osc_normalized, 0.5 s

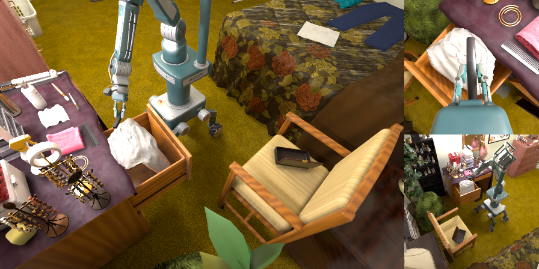R 518 253 881, 50 46 -74, 64 -77 -5, 18. Base. Camera 676 899 1583, -43 -39 -81, -74 67 7

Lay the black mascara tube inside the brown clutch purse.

[-0.050, 0.073, 0.007, 0.011, -0.027, 0.055, 0.66, 0.000, 0.000, 0.000]
